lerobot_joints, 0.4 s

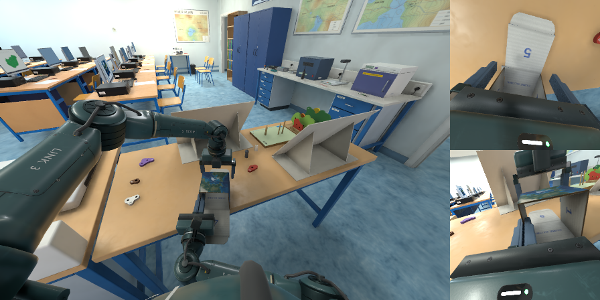R joints 29 -6 -88 79 -63 -80 -89, 432 148 58, 99 12 2, 12 -99 4, 2. L joints 96 18 -118 71 -75 68 54, 549 108 64, 0 0 -100, 10 -99 0, 110. Torso joints 380. Base. Camera 115 13 522, 79 12 -60, 15 -99 0
{"right_j1.pos": 28.8, "right_j2.pos": -6.4, "right_j3.pos": -88.2, "right_j4.pos": 79.3, "right_j5.pos": -62.8, "right_j6.pos": -79.5, "right_j7.pos": -89.2, "right_grip.pos": 2, "left_j1.pos": 96.4, "left_j2.pos": 17.6, "left_j3.pos": -117.8, "left_j4.pos": 70.7, "left_j5.pos": -74.6, "left_j6.pos": 68.0, "left_j7.pos": 54.4, "left_grip.pos": 100, "t1.pos": 379.6, "forward.pos": 0.0, "left.pos": 0.0, "turn_left.pos": 0.0}

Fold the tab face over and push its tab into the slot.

{"right_j1.pos": 28.5, "right_j2.pos": -6.2, "right_j3.pos": -88.0, "right_j4.pos": 79.4, "right_j5.pos": -62.2, "right_j6.pos": -79.2, "right_j7.pos": -88.4, "right_grip.pos": 0, "left_j1.pos": 97.1, "left_j2.pos": 21.3, "left_j3.pos": -117.5, "left_j4.pos": 76.7, "left_j5.pos": -74.8, "left_j6.pos": 65.9, "left_j7.pos": 56.7, "left_grip.pos": 100, "t1.pos": 379.4, "forward.pos": 0.0, "left.pos": 0.0, "turn_left.pos": 0.0}
